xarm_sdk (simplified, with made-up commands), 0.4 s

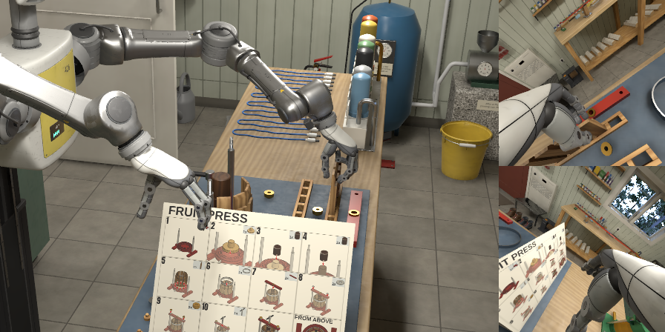R 536 -425 362, 0 0 -100, 100 0 0, 104, tips 9 -10 133, 25 112 135, 7 113 135, -11 113 131. L 805 235 146, -17 0 -99, -99 0 17, 22, tips 15 -30 135, 25 -68 135, 6 -68 135, -11 -44 71. Base. Camera 898 -1660 1110, -15 88 -45, 98 18 2
right.set_servo_cartesian([535.8, -425.4, 362.3, -179.9, -0.1, 90.0])
right.set_gripper_position(850)
right.move_thumb(8.8, -10.0, 133.1)
right.move_index(24.9, 112.2, 134.9)
right.move_middle(6.5, 112.7, 135.3)
right.move_ring(-11.4, 113.1, 131.3)
left.set_servo_cartesian([805.4, 235.4, 145.8, 170.4, -0.1, -90.1])
left.set_gripper_position(181)
left.move_thumb(15.1, -29.9, 134.6)
left.move_index(24.9, -67.9, 135.2)
left.move_middle(6.5, -68.5, 134.9)
left.move_ring(-10.8, -43.7, 71.0)
base.move(0.0, 0.0, 0.0)

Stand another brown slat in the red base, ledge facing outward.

right.set_servo_cartesian([536.1, -425.5, 362.2, -179.8, 0.0, 90.0])
left.set_servo_cartesian([805.4, 235.0, 145.1, 170.5, -0.1, -90.2])
left.set_gripper_position(23)
left.move_thumb(19.1, -50.9, 131.6)
left.move_index(23.9, -53.9, 131.2)
left.move_middle(5.5, -54.5, 128.9)
left.move_ring(-10.8, -43.6, 70.5)
base.move(0.1, -0.2, 0.0)
